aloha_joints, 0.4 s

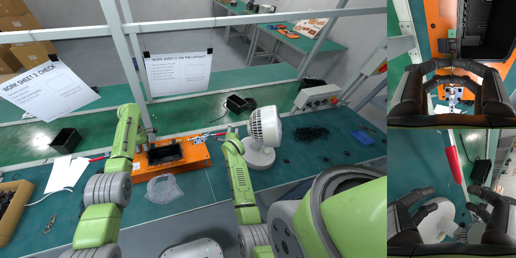R joints 11 -32 59 73 -1 -61 39, 571 -352 860, 67 -37 -64, 56 -31 77, 56, tips 18 -36 136, 18 36 136, -18 36 136, -18 -36 136. L joints -8 20 55 23 41 -120 48, 613 119 865, 0 0 -100, -100 2 0, 0, tips 18 6 130, 18 -6 130, -18 -6 131, -18 6 131. Torso joints 695. Base. Head -14 49. Camera 109 -20 1539, 64 -16 -75, -25 -97 0
[-0.146, 0.347, 0.958, 0.398, 0.716, -2.099, 0.841, 0.00, 0.018, 0.006, 0.130, 0.018, -0.006, 0.130, -0.018, -0.006, 0.131, -0.018, 0.006, 0.131, 0.188, -0.560, 1.032, 1.272, -0.018, -1.073, 0.685, 0.44, 0.018, -0.036, 0.136, 0.018, 0.036, 0.136, -0.018, 0.036, 0.136, -0.018, -0.036, 0.136, 0.695, 0.000, 0.000, 0.000, -0.249, 0.850]

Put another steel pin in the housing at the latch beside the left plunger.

[-0.148, 0.335, 0.970, 0.401, 0.718, -2.103, 0.846, 0.00, 0.018, 0.004, 0.129, 0.018, -0.001, 0.128, -0.018, -0.001, 0.128, -0.018, 0.001, 0.128, 0.188, -0.560, 1.032, 1.272, -0.018, -1.073, 0.686, 0.44, 0.018, -0.035, 0.136, 0.018, 0.036, 0.135, -0.018, 0.036, 0.136, -0.018, -0.036, 0.136, 0.695, 0.000, 0.000, 0.000, -0.249, 0.850]
